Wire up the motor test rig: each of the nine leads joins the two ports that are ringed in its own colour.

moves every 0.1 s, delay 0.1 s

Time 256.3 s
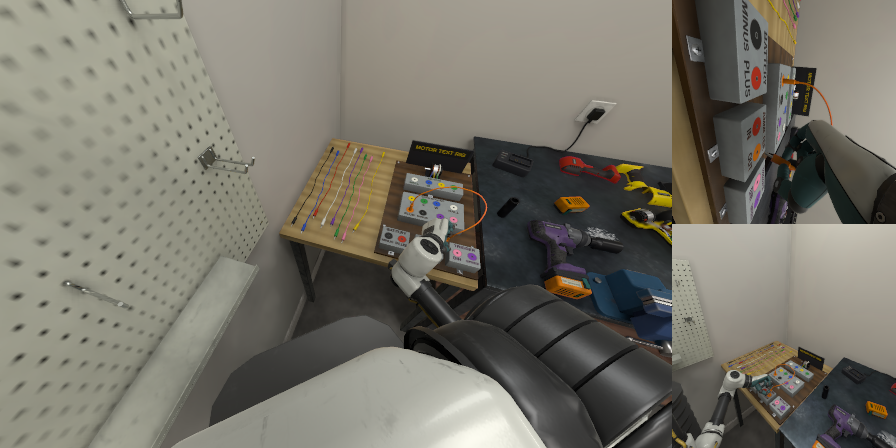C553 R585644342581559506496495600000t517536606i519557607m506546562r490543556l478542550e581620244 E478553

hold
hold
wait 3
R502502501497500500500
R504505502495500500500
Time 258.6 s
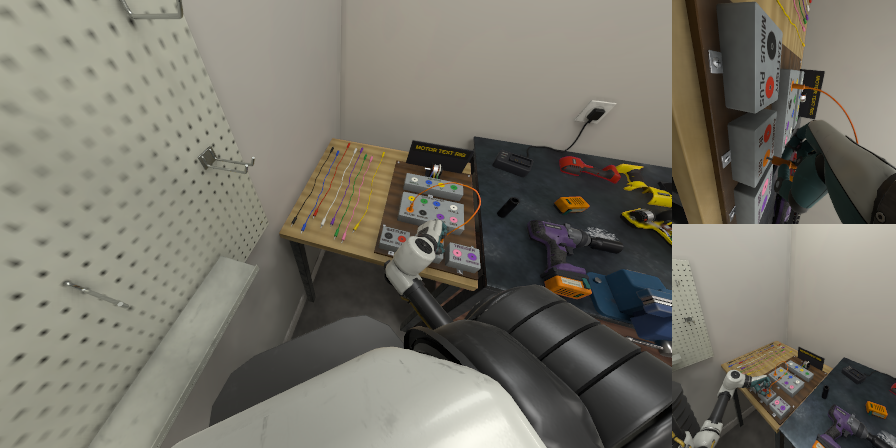C553 R583647342581559503496500600000t517536606i519557608m506545563r490543556l478542551e576623244 E478553

Rt503513493i502487491
Rt503515492i502485490
Rt503516490i501484488
Rt504515491i503486490
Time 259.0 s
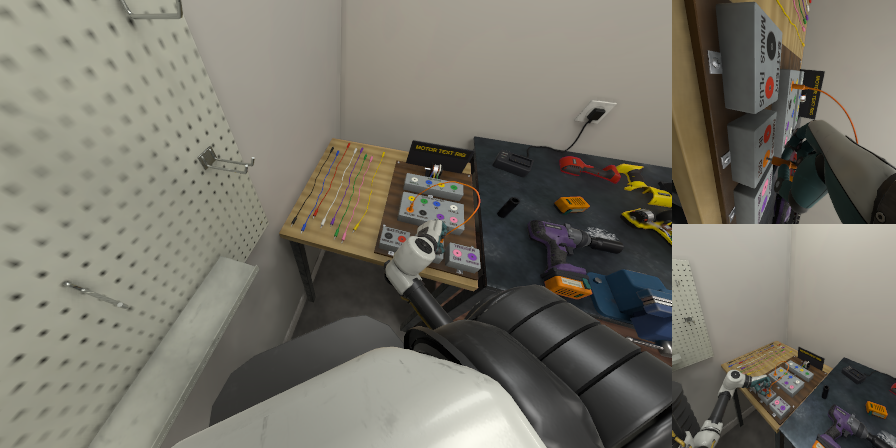C553 R583647342581559503496500600000t517536606i518556608m506545562r490543556l478542551e576623244 E478553

Rt504517490i504485489m500500501
Rt503512493i502488492m500501500
Rt503507496i502493495l500500499
Rt503508495i501491494
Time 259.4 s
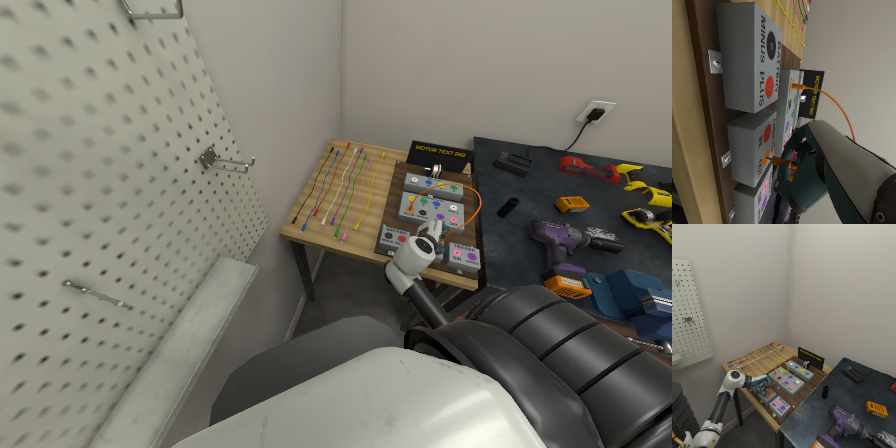C553 R583647342581559503496500600001t518536606i522557608m506545562r490543556l478542551e576623244 E478553

Rt502510495i498489493
Ri500491494
Rt502508496i501493496
Rl500500501
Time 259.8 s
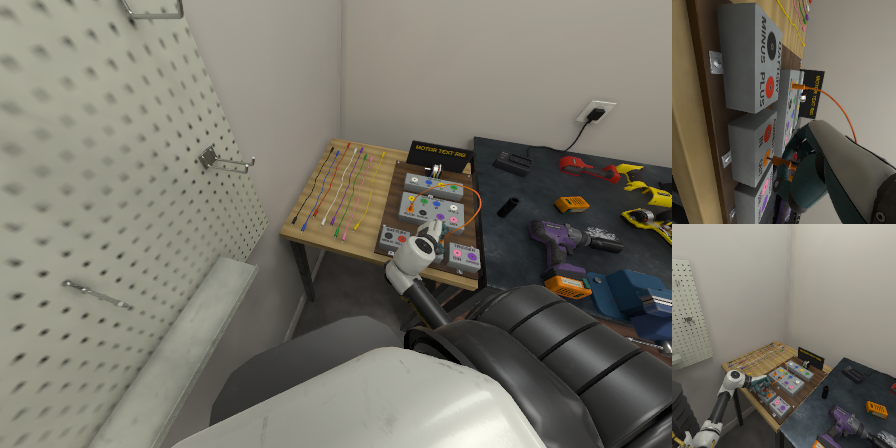C553 R583647342580559503496500600001t518535606i519556608m506546562r490543556l478542550e576623244 E478553

hold
hold
hold
R498499501500501499500t502509495i502492495m500499501l501500500
R498500501500502499500t502511494i502490494
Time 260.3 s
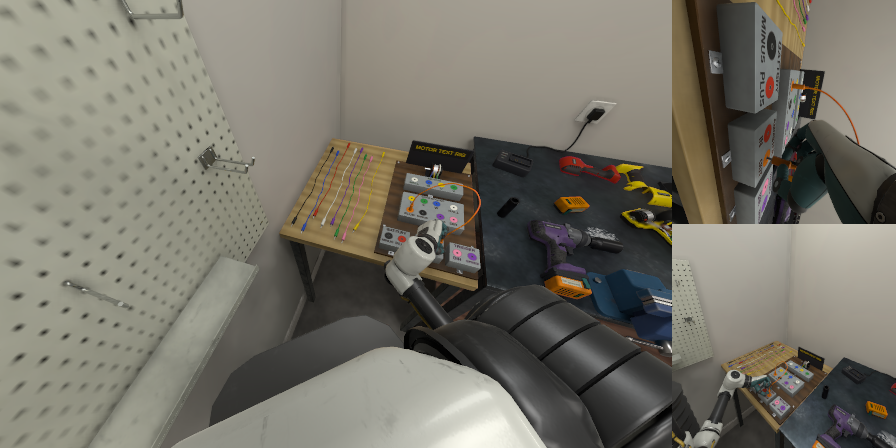C553 R583647342581559503497500600001t518535606i519556608m506545562r490543556l478542551e575623245 E478553

R498501500500503500500t502512494i502489494
R499502500499504500500t502513493i502488493
R499504500499505500500t503516491i503486491
R499505500500506500500t503518490i503484489
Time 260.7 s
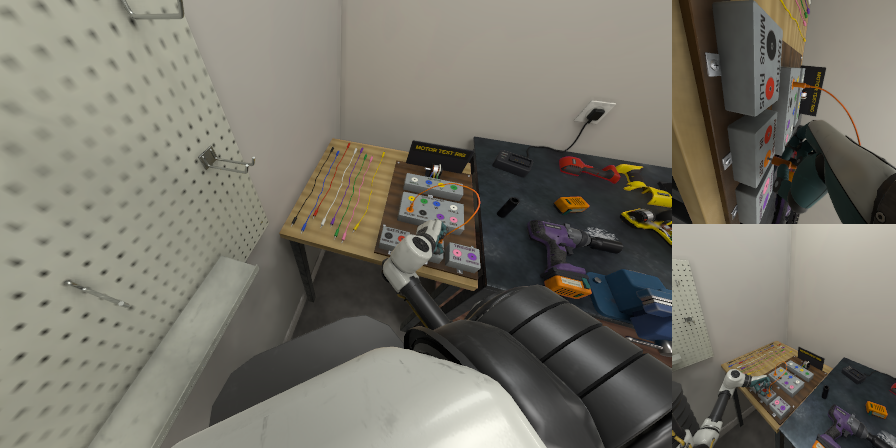C553 R583648342581559498502500600000t518535606i520557608m506545563r490543556l478542551e573625246 E478553

R499505500500506500500t503520488i503481487
R499504500499505500500t504522485i504480485
R499504500t505524483i505478483
hold
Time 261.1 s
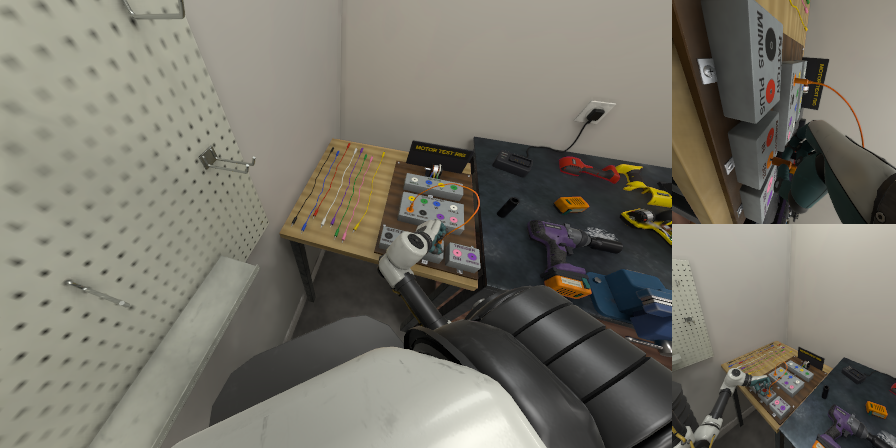C553 R583649342581559493509500600000t517535606i519557608m506545563r490543556l478542551e570626248 E478553

R500504500500501500500t505524484
hold
R499503500
hold
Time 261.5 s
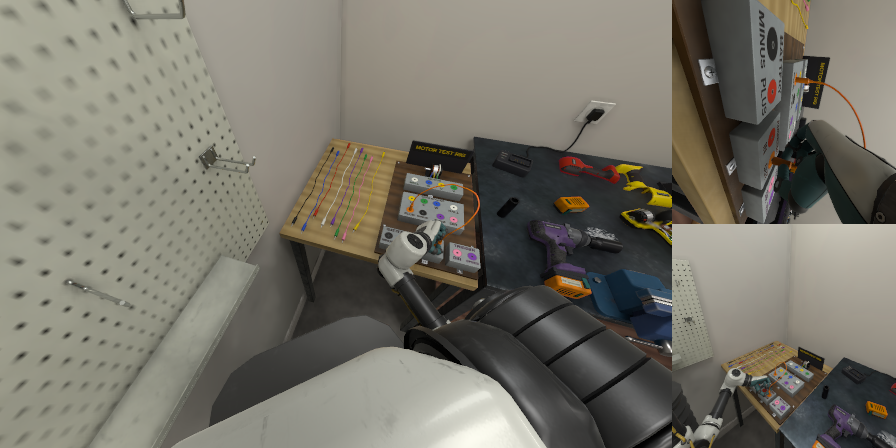C553 R583649342580559493509500600000t517536606i519557608m506545563r490543556l478542551e570626249 E478553

hold
R499503500500498500500
R499505499500495500500t505525483
R499506499501491500500
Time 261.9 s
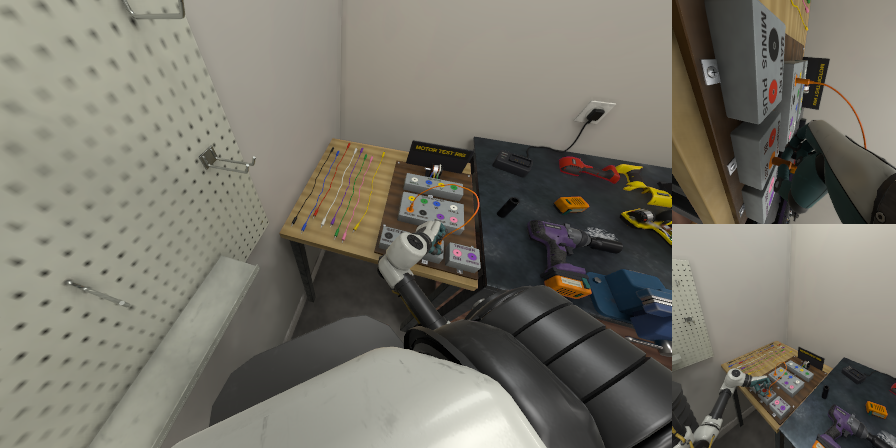C553 R583650342581559495506500600000t517536606i519557608m506545563r490543556l478542551e571626247 E478553

R499507499501488500500
R499507498500486500500
R500507499500487500500
R500507500499491500500
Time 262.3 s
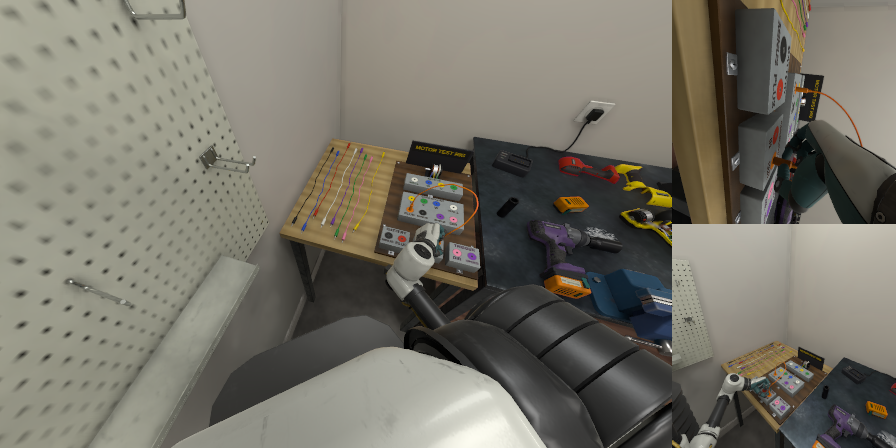C553 R583650343580558511488498599000t516536606i518557608m506545563r490543556l478542551e578622242 E478553

R500506500499495500500
hold
hold
hold
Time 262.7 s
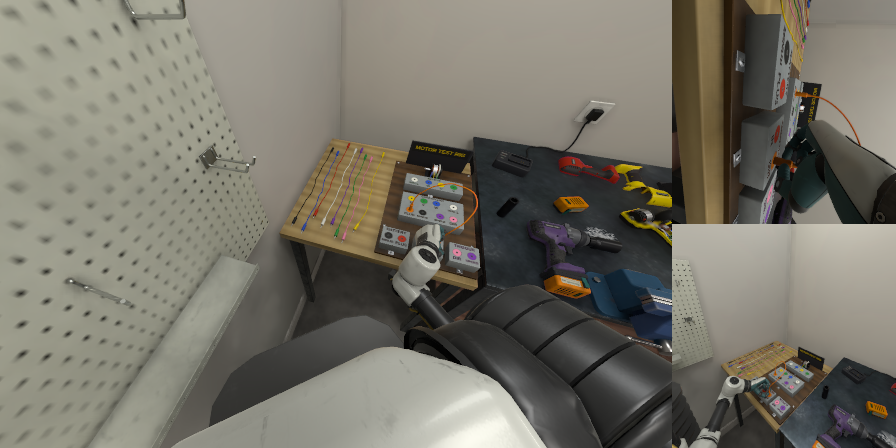C553 R583650343580558515484497599000t516536606i518557608m506545563r490543556l478542551e581620241 E478553

hold
hold
R500503500t502513493i503487492
R500500500t501500500i500499500
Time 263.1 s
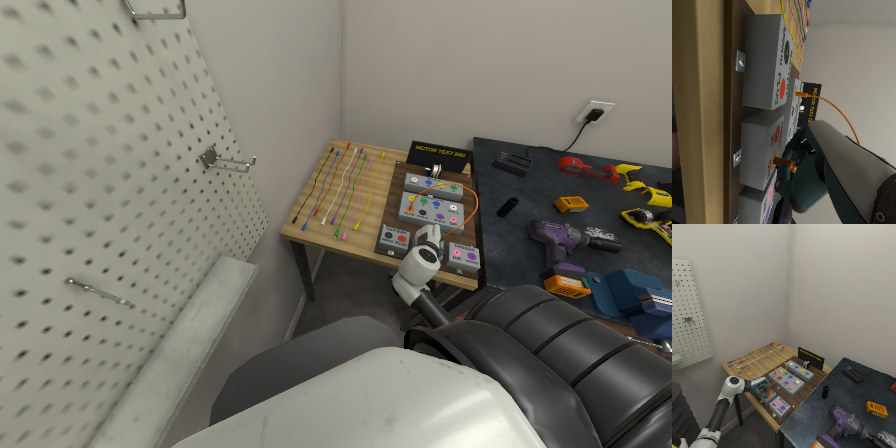C553 R583650343580559515484497599000t516536606i518557608m506545563r490543556l478542551e581620241 E478553

Rt500498500i500502500
R499499500t500495501i500504500
Rt500492502i499509500m500499503r500499502l500499501
Rt501492502m500500506r501497503l501497503
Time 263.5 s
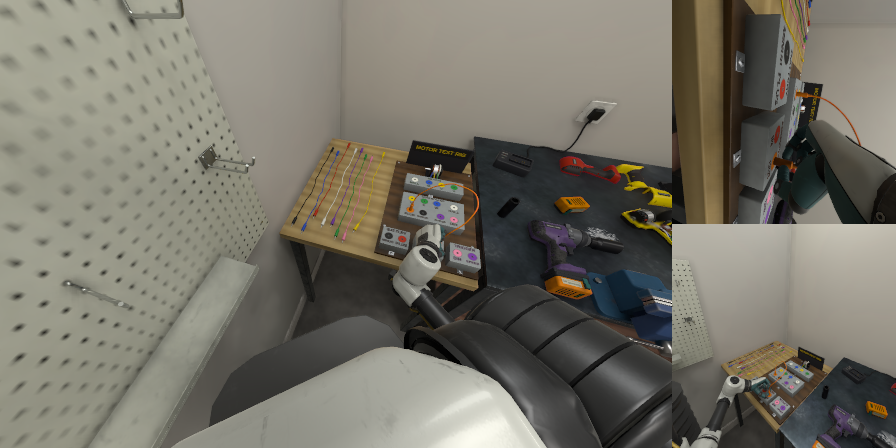C553 R583650342580559514484498599004t516533606i518560608m506545563r490543556l478542551e581620240 E478553

Rt501498499i499504499m500500506r500499505l500499504
R499499500t501501499m500500506r500499503l501498504
R498497500i500499500m500499505r500500502l501499505
R492487501500499501500i500499500m500499504r500500502l501499504
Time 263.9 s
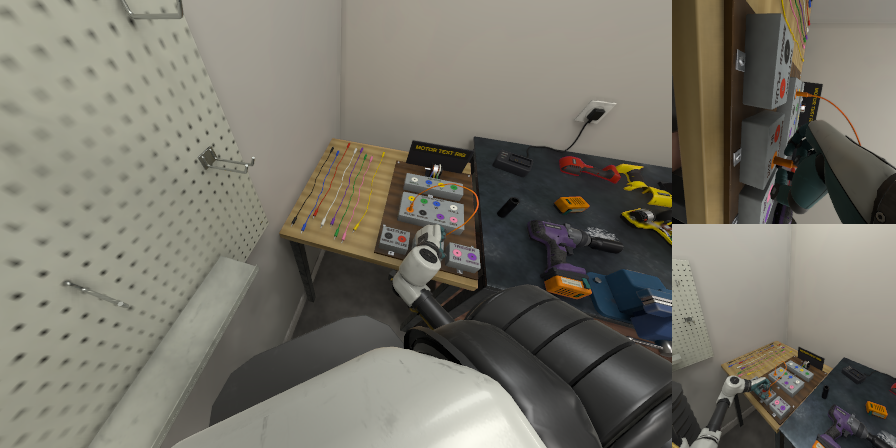C553 R583650342580558514484498599010t517529606i517565608m506544571r490541561l479539556e581620240 E478553

R485474502499499502500m500500502r500500502
R481462504499498504500m500500502r500500502
R480456506498497506500r500500502l500500501
R478455509498495509500r500500502
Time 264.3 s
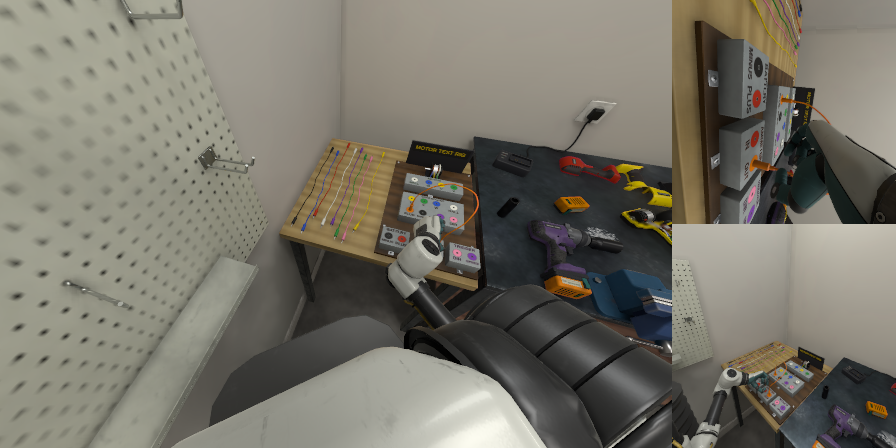C553 R577639343577562516481498598009t518529607i517565608m506543574r490541563l479539559e579621242 E478553

R475459512497494511500r500500502
R472467513495492511500
R469475514493490512500r500499501
R468485515492489513500
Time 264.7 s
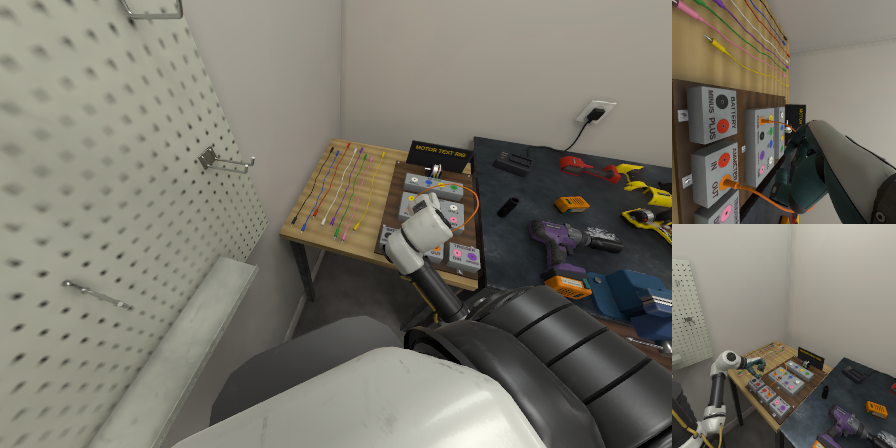C553 R565623349562576519469501595009t518529607i517565608m506543574r490541565l478539559e578623258 E478553

R468492515492490513500
R467499514491490513500
R467503514491490513500
R468506513490490513500
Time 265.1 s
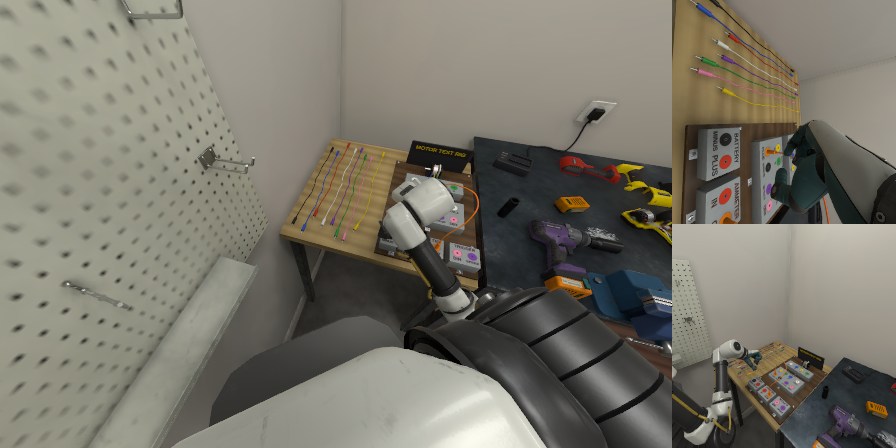C553 R553622354546587517456505590009t518529607i517565608m506543574r490540566l478539559e575623268 E478553

R470508513490490513500
R471511513490490513500
R472513513490490513500
R474516513489490513500
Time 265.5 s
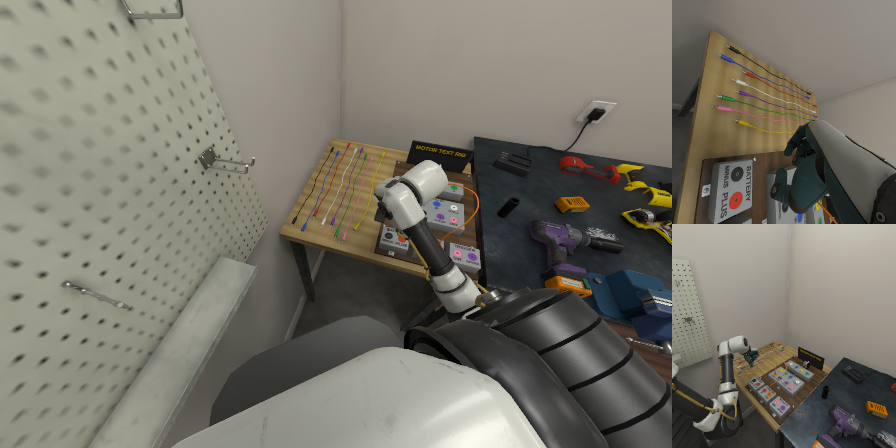C553 R539628360525597508441509580009t518529607i517565608m506543574r490540566l479539559e573621279 E478553

R476519513489491512500
R479523513489491512500
R480525513489491512500
R484527512489491513500
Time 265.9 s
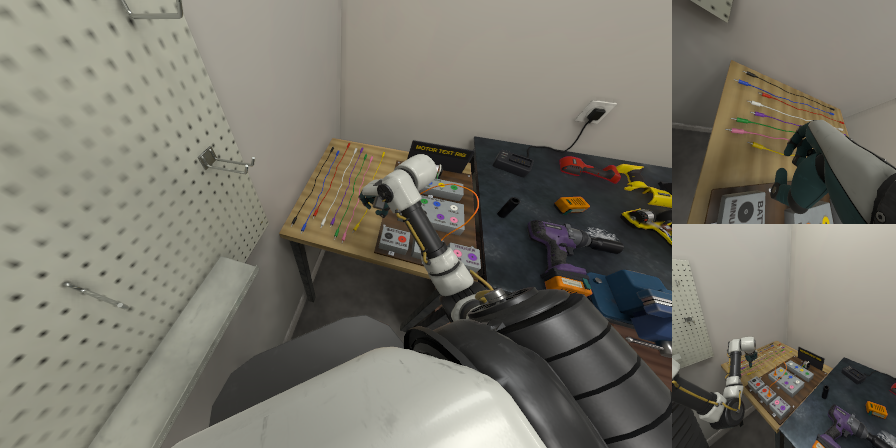C553 R530636364510599495430510571009t518529607i517565608m506543574r490540566l479539559e571620284 E478553

R485528511489492513500
R488529510490492513500
R489529508490492513500
R491529507491493512500
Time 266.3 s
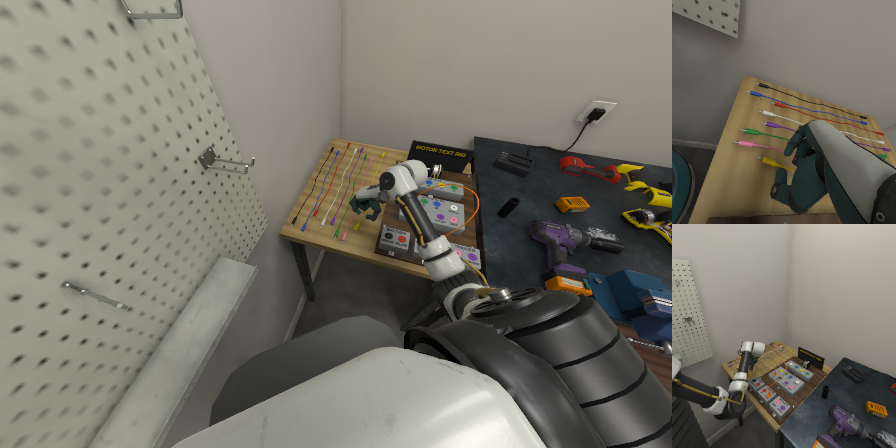C553 R523651369491597477419506559009t518529607i517565608m506543574r490540566l479539559e567618292 E478553

R491527505492494511500
R494523503494496509500
R496518501497498506500
R498511500499499503500
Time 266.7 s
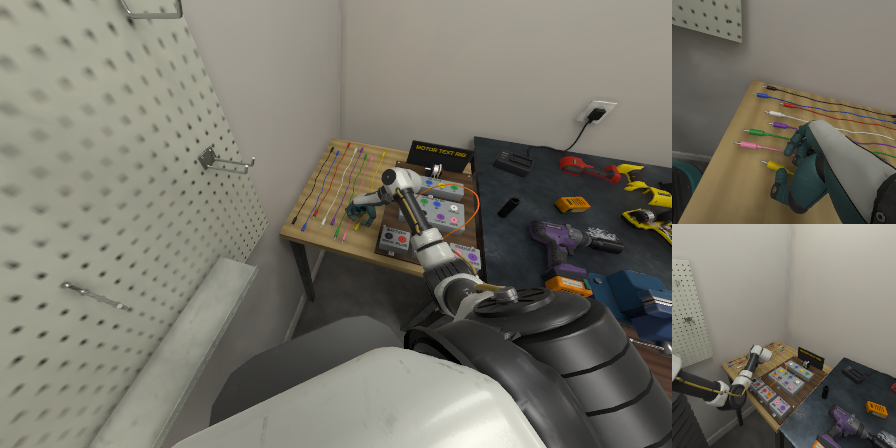C553 R520661370480592467415501553009t518529607i517565608m506543574r490540566l479539559e563616296 E478553

R499504499
hold
hold
hold
hold
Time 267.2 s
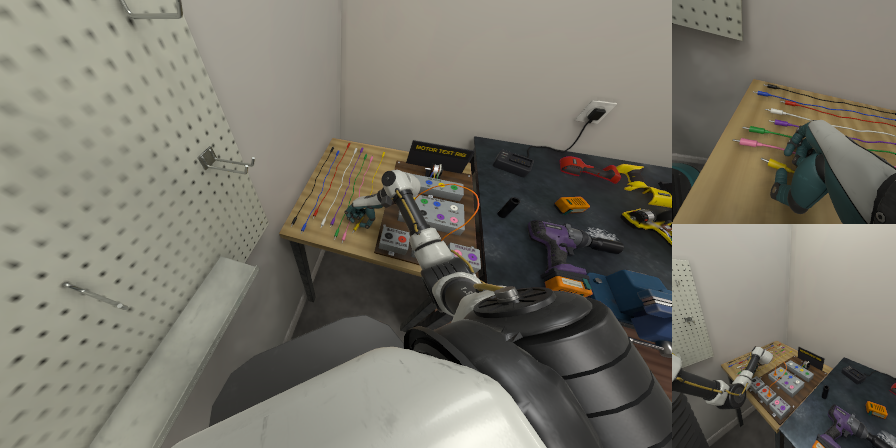C553 R520662370479592467415500553009t518529607i517565608m506543574r490540566l479539559e562616297 E478553

hold
hold
hold
R500498497
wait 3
R498503499
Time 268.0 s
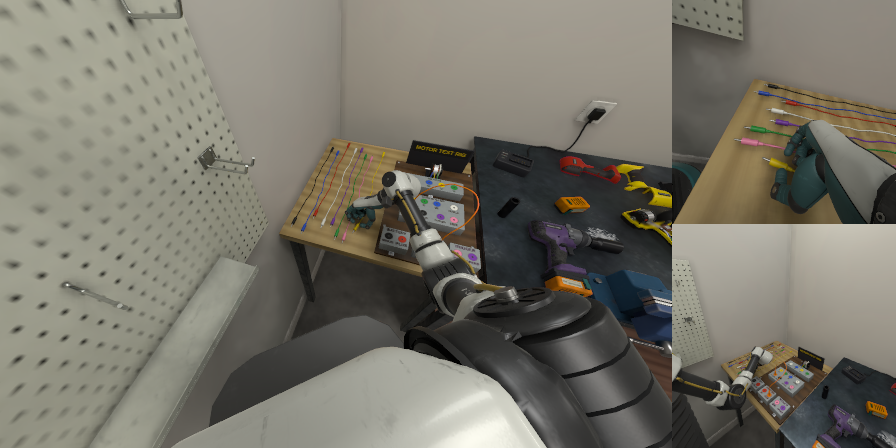C553 R520662370479592467415500553009t518529607i517565608m506543574r490540566l479539559e563617296 E478553

R497507498500499500500
R498508497
R499506498
hold
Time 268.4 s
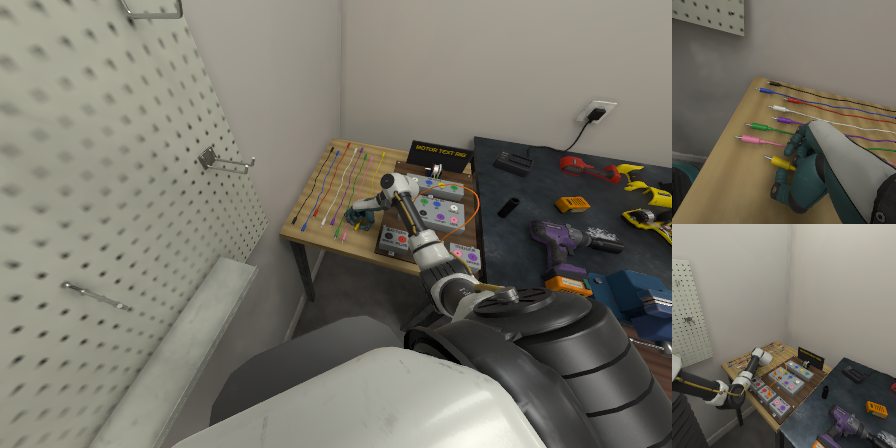C553 R520666369480592467415500552009t518529606i517565608m506543574r490540566l479539559e561617296 E478553

R499500499
hold
hold
Rt500505500i501495500
R499501499
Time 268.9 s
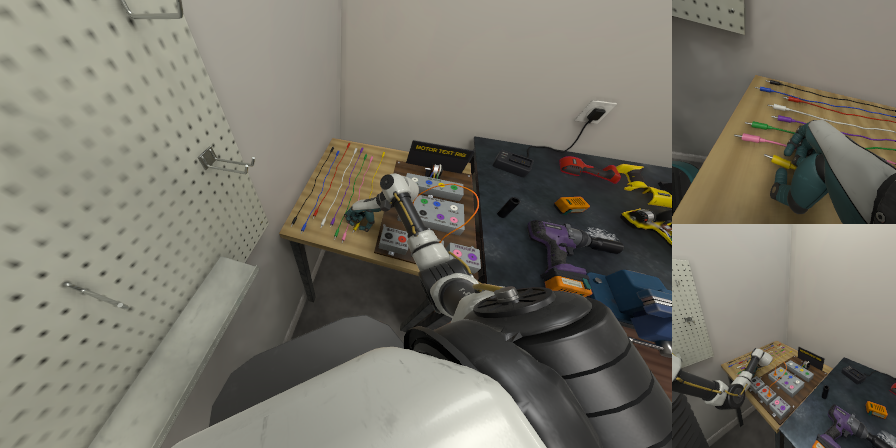C553 R520666370480592467415500552009t518529606i518565608m506543574r490540566l479539559e561617296 E478553

hold
Ri500495500
Ri500495500
Rt499498500i500495500
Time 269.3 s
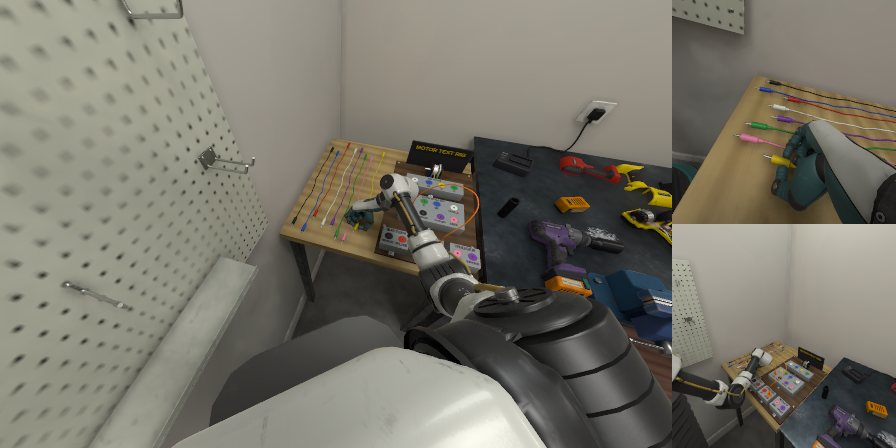C553 R520666370479592467415500552002t518534606i518559608m506543574r490540566l479539559e561617297 E478553

Rt499499500i500499500
Rt500504498i501496498m500500498r500500499l500500499
Rt501509496i502492495m500500497r500500497l501500497
Rt501511495i502490494m500500497
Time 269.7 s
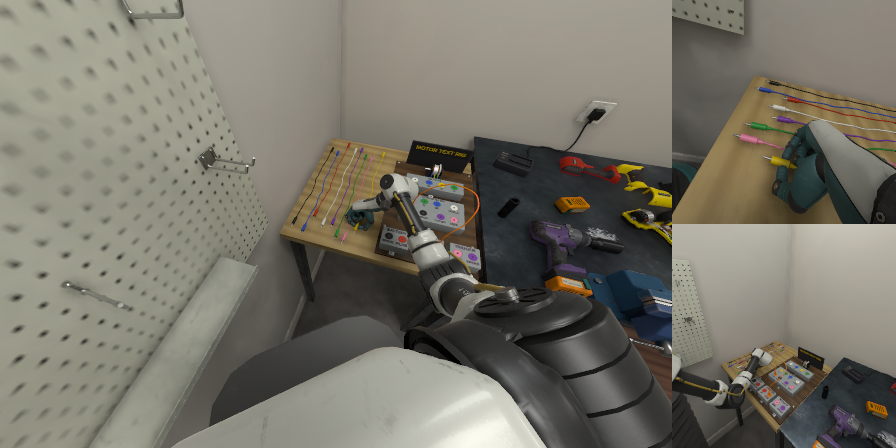C553 R520666370479592467415500552001t518534606i519557607m506543573r490540565l478539559e561617297 E478553

Rm500500497r500500497l501501497
R500498498t501511494i502489494m500500497r500500497l501501497
R499487496500501498500t502515492i503486492m500500497
R498473494501502496500i503485492m500500497r500500497l500500498
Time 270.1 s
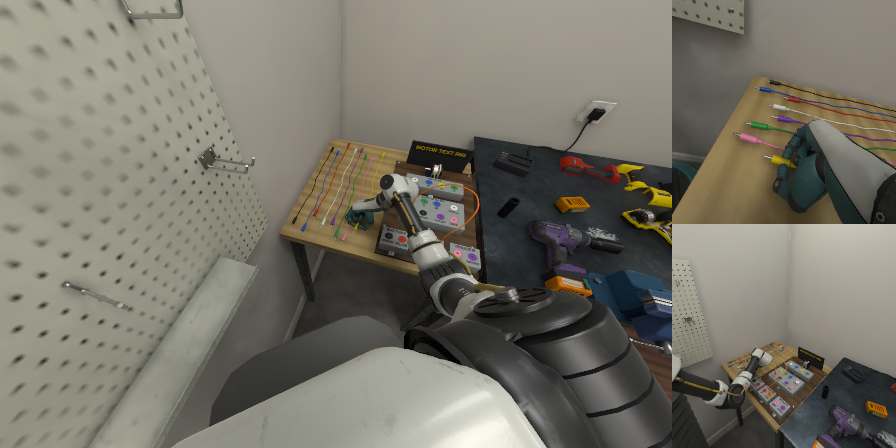C553 R520666370480592467415500552000t518536605i519556607m506543569r490540561l479540555e562617296 E478553

R496461490503503494500t501514493i503486493m500500497l500500498
R495454484505504492500t501516491i503485491m500500497r500501497
R495451479507505490500
R496449477507507489500t502516491m500501497l500501499
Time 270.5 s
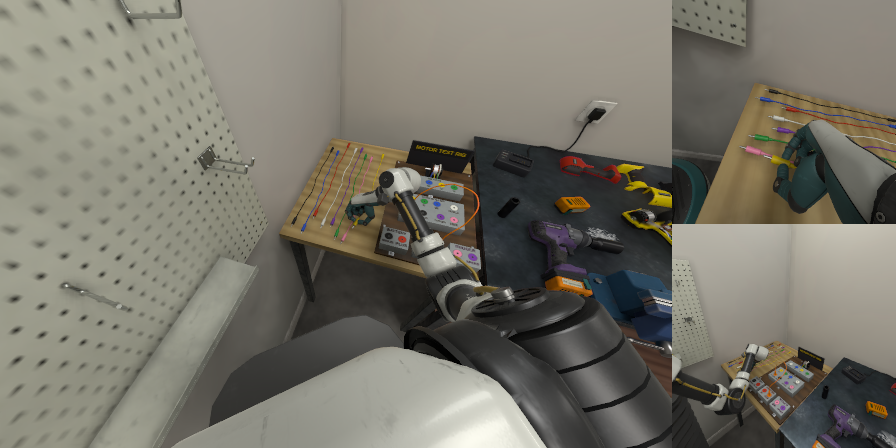C553 R519652366486595471417504556000t518536606i519556608m506543566r490540558l479540553e565618292 E478553

R498449476508508489500
R502449477509509490500i503485490r499501499l500501499
R507453480510511490500
R513457485511512490500
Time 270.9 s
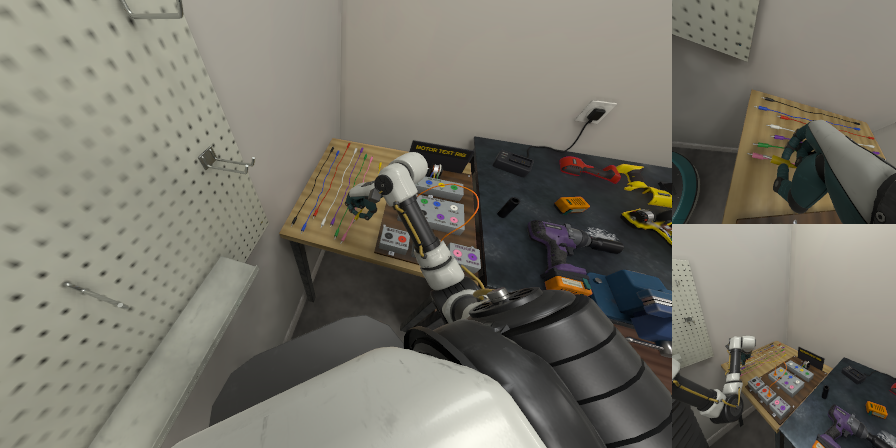C553 R520629356500599486427509568000t518536606i519556608m506544563r490541557l478541552e567621286 E478553

R517466494510513490500m500501499r500502499l500501499
R521475503509513489500
R525483511508514489500
R527488517508514489500
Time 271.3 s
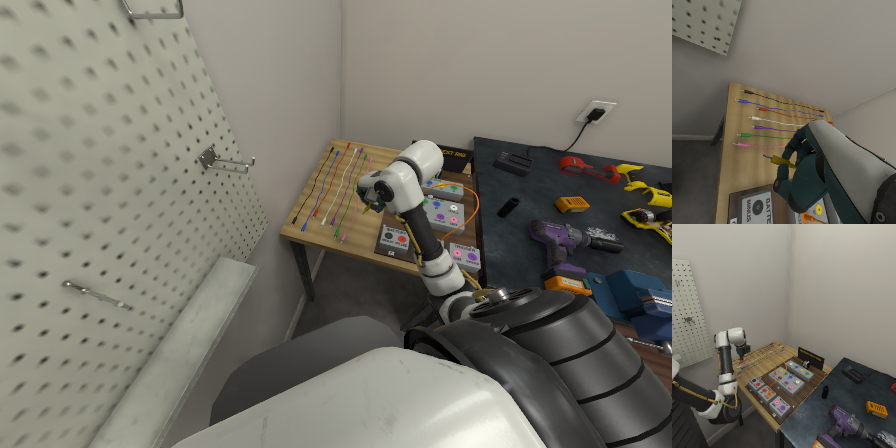C553 R527618355511599499441508580000t518536606i519556608m506545562r490543556l478542551e564621287 E478553

R529492521507514488500
R529494523506514488500
R528496524505514488500
R528497525505514487500
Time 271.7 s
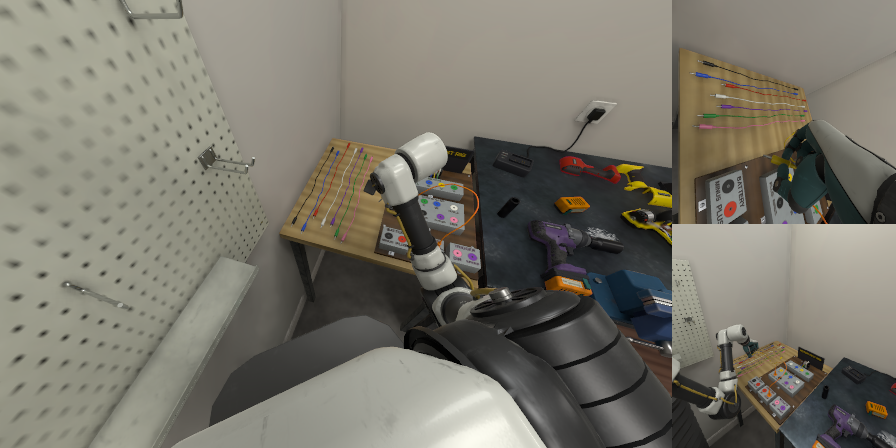C553 R542614364529596505462507592000t518536606i519556608m506545562r490543556l478542551e560621291 E478553

R528499525505514487500
R528501525504515486500
R527503525504515486500
R526505525504514486500
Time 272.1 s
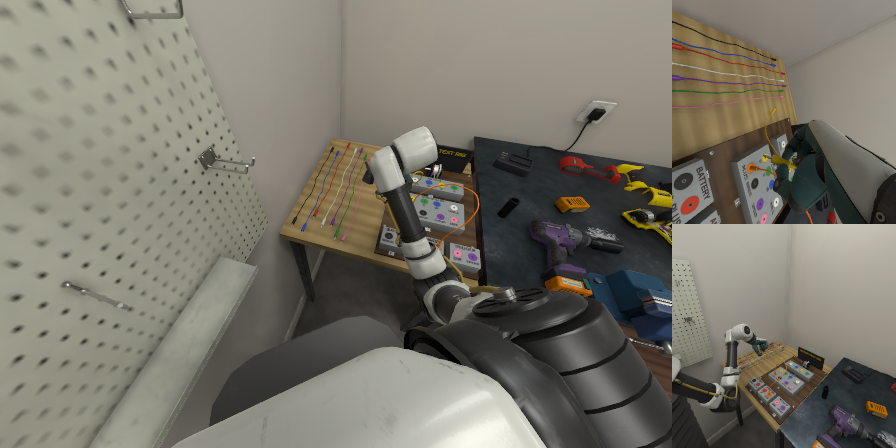C553 R553614373544590503481506598000t518536606i519556608m506545562r490543556l478542551e556620294 E478553

R525507524503514486500
R524511523503514486500
R523516523502514486500
R521521521502513486500
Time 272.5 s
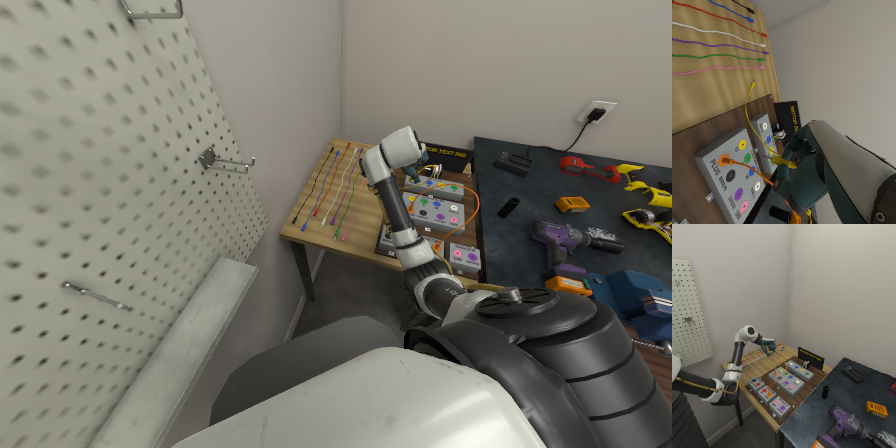C553 R565616383560580495504503600000t518536606i519556608m506545562r490543556l478542551e551618298 E478553

R519527519502513486500
R517534517502512486500
R513538512501510487500
R509539508500507490500
